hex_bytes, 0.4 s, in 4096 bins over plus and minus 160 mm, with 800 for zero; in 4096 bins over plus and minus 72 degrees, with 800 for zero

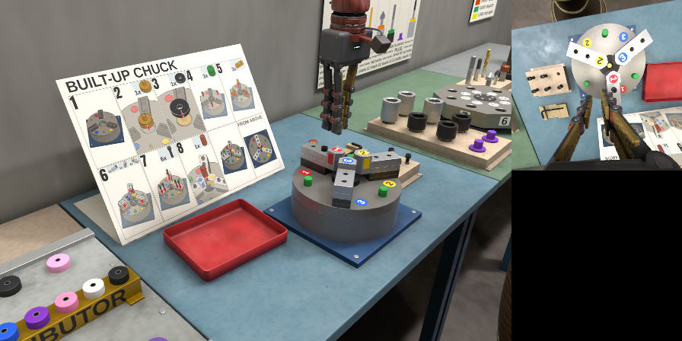R 167 328 831, 0 100 0, -79 -1 -62, 19. Camera 507, 0 47 88, 100 -1 0

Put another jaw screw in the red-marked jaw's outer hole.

7DF3B39C080780078ED1A
